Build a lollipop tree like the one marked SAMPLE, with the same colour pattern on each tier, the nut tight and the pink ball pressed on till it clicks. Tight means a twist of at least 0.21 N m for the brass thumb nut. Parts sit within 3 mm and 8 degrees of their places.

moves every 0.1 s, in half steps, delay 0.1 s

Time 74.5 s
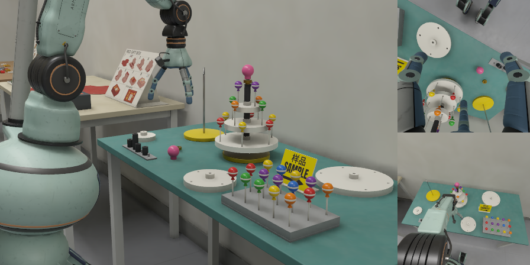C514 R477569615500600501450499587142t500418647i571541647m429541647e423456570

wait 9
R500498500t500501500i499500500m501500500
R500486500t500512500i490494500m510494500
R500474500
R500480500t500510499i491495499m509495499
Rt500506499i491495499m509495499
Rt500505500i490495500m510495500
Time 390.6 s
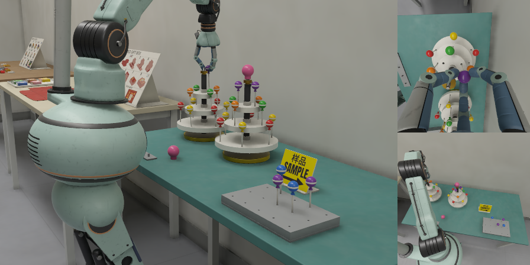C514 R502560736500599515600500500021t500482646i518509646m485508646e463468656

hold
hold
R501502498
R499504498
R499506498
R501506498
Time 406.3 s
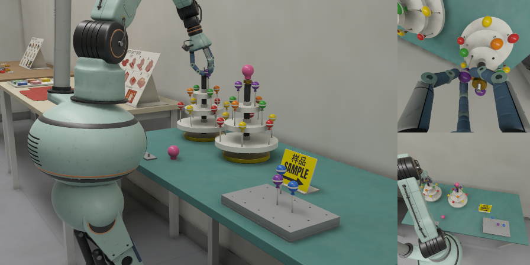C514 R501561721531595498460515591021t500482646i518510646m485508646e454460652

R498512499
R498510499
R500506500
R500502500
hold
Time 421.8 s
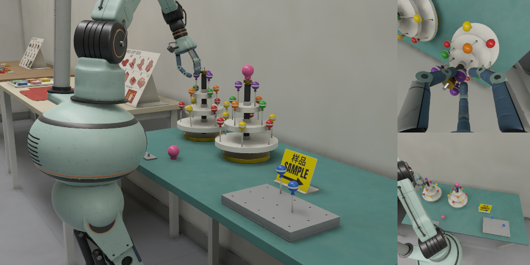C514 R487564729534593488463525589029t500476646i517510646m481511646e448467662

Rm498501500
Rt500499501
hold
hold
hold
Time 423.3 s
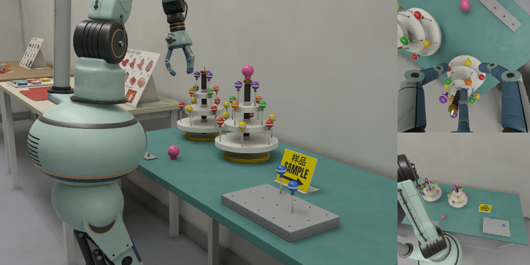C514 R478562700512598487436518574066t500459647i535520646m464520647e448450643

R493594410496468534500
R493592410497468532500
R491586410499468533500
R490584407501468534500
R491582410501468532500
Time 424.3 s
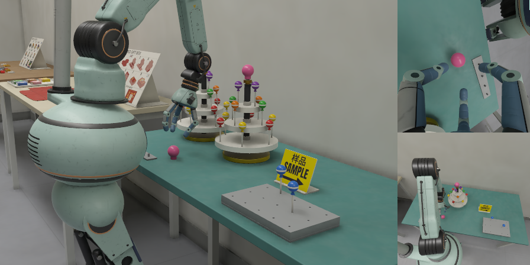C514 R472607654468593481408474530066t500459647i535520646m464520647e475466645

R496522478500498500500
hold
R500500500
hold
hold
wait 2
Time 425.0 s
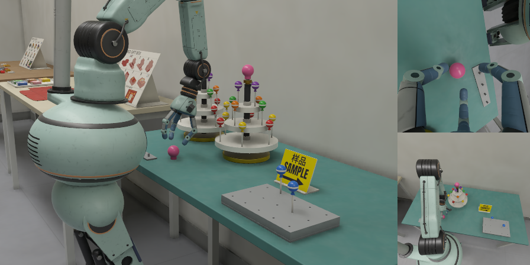C514 R472611650468593481408474529066t500459647i535520646m464520647e479470645

R501522504t500505500i496498500m504498500
R500546508501500502500
R500548506t500505500i496498500m504498500
R501538502t500503499i496498499m504498499
R500526500t500512496i485491495m515491495
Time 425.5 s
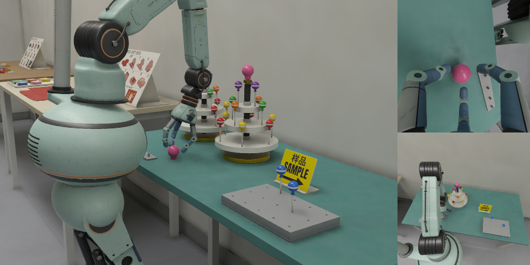C514 R472620651467592481408473529057t500464647i531518646m468518647e482477649

R500516500t500504499i495497499m505497499
Rt500510497i488493496m512493496
Rt500495502i507504503m493504503
Rt500494502i509505503
Rt500492503i510506503m491505503
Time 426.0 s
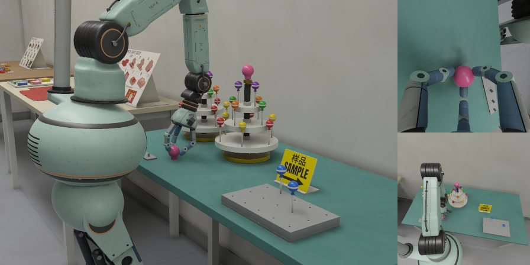C514 R472623651467593481408473529043t500470645i525514645m475514645e483480650

Rt500503501i497499501m503498501
Rt500505500i495497500m505497500
Rt500506499m506497499
Rt500506500i495497500m506497500
Ri495497500m505497500
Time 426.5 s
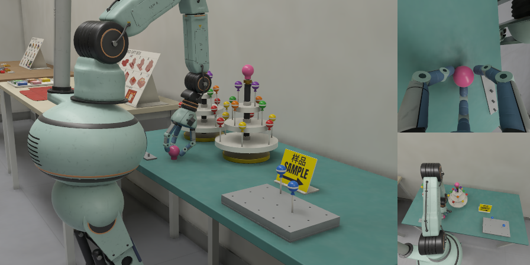C514 R472623651467593481408473529042t500472646i526515647m475514647e483480650

Rt500505500i495497500m505497500
Rt500503499i495497498m505497498
Rt500509496i488493494m512493494
Rt500514493i481489490m518489490
Rt500516493i480489490m520489490
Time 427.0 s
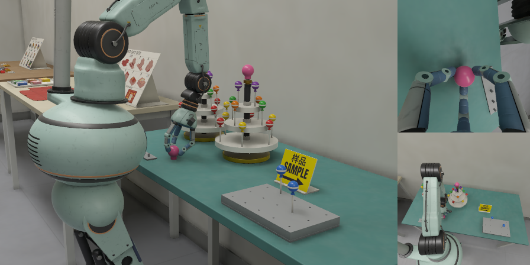C514 R472623651467593481408473529035t500475647i523513647m479512647e483480650

hold
hold
R500482500
R501462502
R505442512500504500500
R512430524500508500500
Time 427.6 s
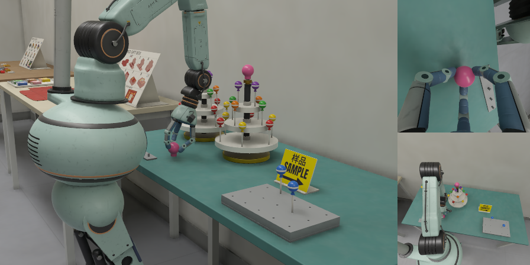C514 R472619651467593482408473529034t500476646i522513647m479512646e482476649

R520420545500514500500
R529414565500520500500
R535412579500524500500
R537412586500526500500
R535412587499528502500
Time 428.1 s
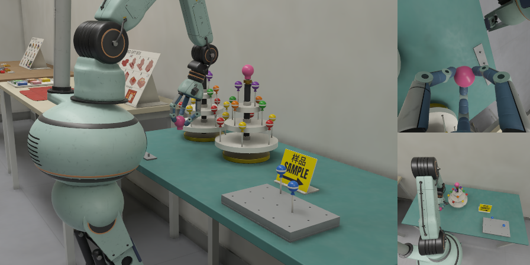C514 R478596666465593487413474542034t500476646i522513647m479512646e473463642

R535412587499528502500
R536414590500528500500
R535414594500528500500
R533416595500528500500
R533418595502528501500
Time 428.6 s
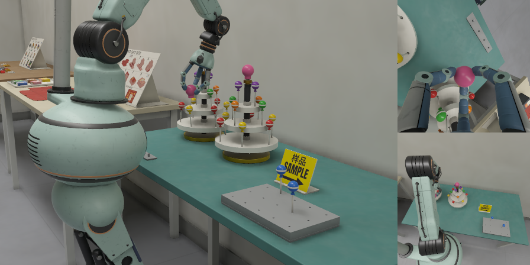C514 R487572690463593496427474563034t500476646i522513647m479512646e469459641

R531424594502528501500
R530428596500526500500
R527440593499522502500
R523456586502516501500
R518474572502510501500
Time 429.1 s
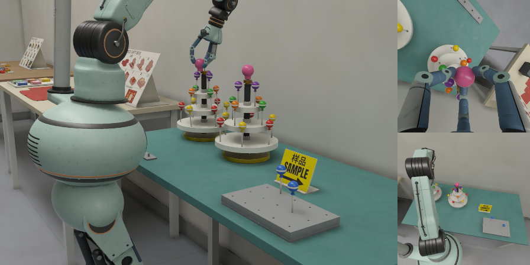C514 R495551716463593504444474579034t500476646i522513647m479512646e470465648

R515488556
R509496534502502501500
R503500511
hold
hold
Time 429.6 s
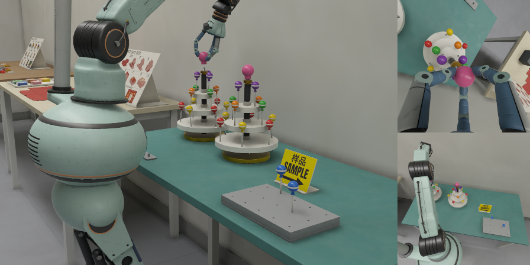C514 R498547729463593507448473581034t500476646i522513647m479512646e472474655

hold
R502506501
R502510501i481488490m519491491
R502512501
R500510500
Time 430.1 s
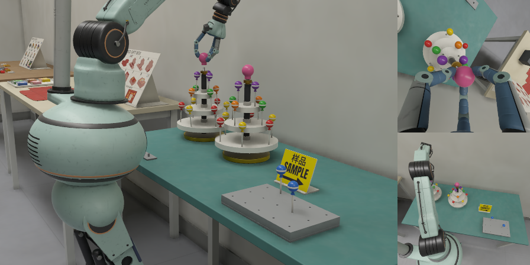C514 R498548729463593507448473581034t500476646i522513647m479512646e472474655

R500510500
R500508500
R500508500
R500506500
R500508500
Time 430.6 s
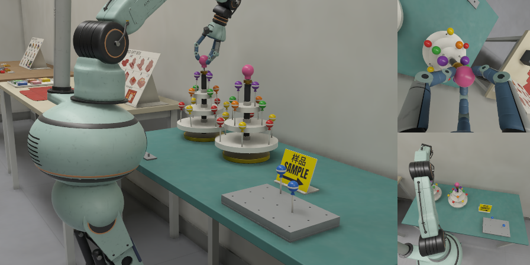C514 R498550729463593507448473581034t500476646i523513646m479512646e473475655

R500512500
R500512500
R500508500
R500510500
R500514500
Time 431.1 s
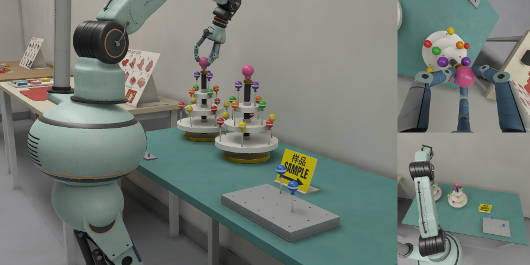C514 R498552729463593507448473581034t500476646i523513646m479512646e473475655

R500516500t500514494m518489491
R500518500
R499520502
R501500502
R499500502
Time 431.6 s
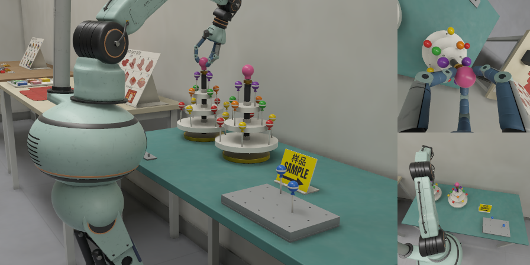C514 R498553728463592508448472581033t500477645i524514646m480513646e473476656

hold
Ri480489491m519489490
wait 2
R500502500t500509496i487493495m513493494
Rt500502499i497498499m503498499
Rt500498500i501501500m499501500
Rt500497500i503502500m497502500
R500500500t500494500i505503500m493504500
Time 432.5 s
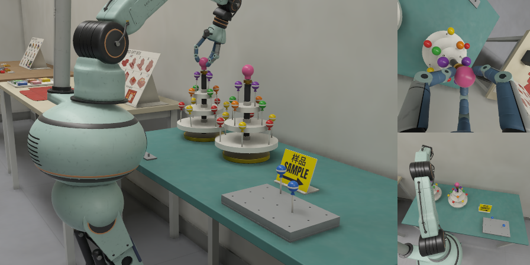C514 R498553729463592507448473581036t500475646i524514646m478513647e473476655

Rt500491500i507504500m491504500
Rt500493501i504502501m494503500
Rm497501500
R502490499
R506472500
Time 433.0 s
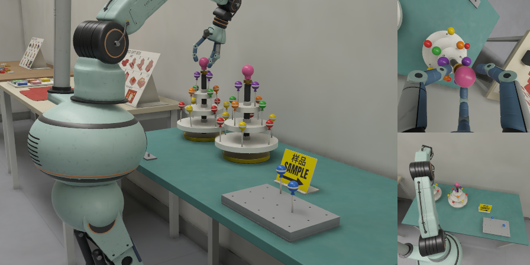C514 R498553729463593507448473581054t500465647i531518647m470518647e473475655

R509452496
R510436493
R501430475
R480432446
R460446422
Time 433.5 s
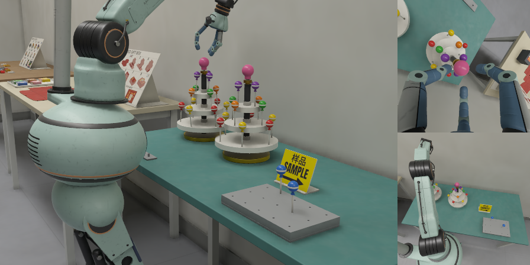C514 R500539726463593507448473581054t500465647i530517647m470518647e472471652

R448464408
R447480410
R451488419
R459492434
R469496449
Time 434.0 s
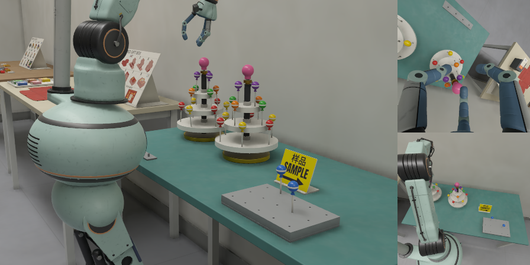C514 R487530703463593508448472581054t500465647i530517647m470518647e460449632

R480498467
R492498485
R499500498
hold
hold
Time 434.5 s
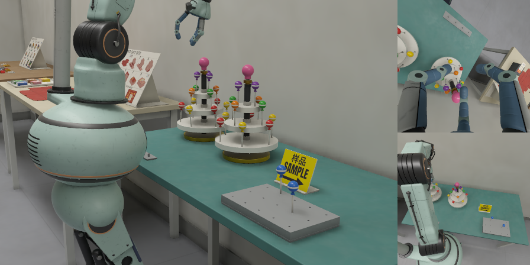C514 R483529695463593507448473581054t500465647i530517647m470518647e455444626

hold
hold
hold
hold
hold
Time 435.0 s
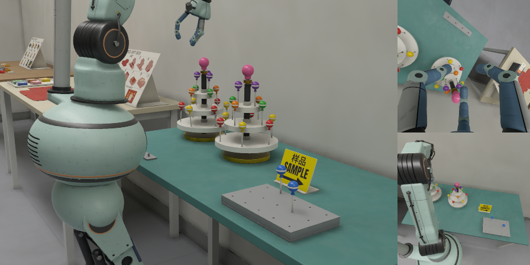C514 R483529695463593507448473581054t500465647i530517647m470518647e455444626

hold
hold
hold
hold
hold
